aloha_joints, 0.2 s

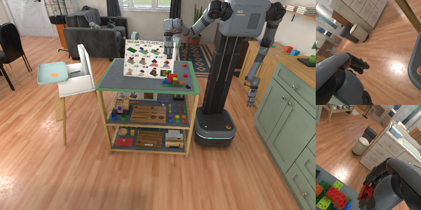R joints -39 22 53 133 64 -82 -22, 244 -547 1037, -1 0 -100, 100 -5 -1, 25, tips 17 25 123, 25 67 124, 6 67 124, -13 42 57. L joints -28 23 -45 55 42 30 -40, 113 260 541, 19 14 -97, -85 52 -9, 96, tips 17 13 122, 29 -106 123, 6 -107 125, -18 -107 121. Torso joints 776. Base. Camera 1532 -633 1520, -81 1 -59, -1 100 2
[-0.488, 0.405, -0.793, 0.959, 0.730, 0.516, -0.701, 1.00, 0.017, 0.013, 0.122, 0.029, -0.106, 0.123, 0.006, -0.107, 0.125, -0.018, -0.107, 0.121, -0.674, 0.386, 0.924, 2.324, 1.122, -1.438, -0.387, 0.26, 0.017, 0.025, 0.123, 0.025, 0.067, 0.124, 0.006, 0.067, 0.124, -0.013, 0.042, 0.057, 0.776, 0.000, 0.000, 0.000]

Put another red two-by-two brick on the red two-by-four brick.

[-0.487, 0.405, -0.793, 0.959, 0.731, 0.516, -0.701, 1.00, 0.017, 0.013, 0.122, 0.029, -0.106, 0.123, 0.006, -0.107, 0.125, -0.018, -0.107, 0.121, -0.685, 0.283, 0.761, 2.340, 0.970, -1.332, -0.406, 0.11, 0.021, 0.055, 0.112, 0.024, 0.051, 0.119, 0.006, 0.053, 0.118, -0.013, 0.041, 0.057, 0.776, 0.000, 0.000, 0.000]
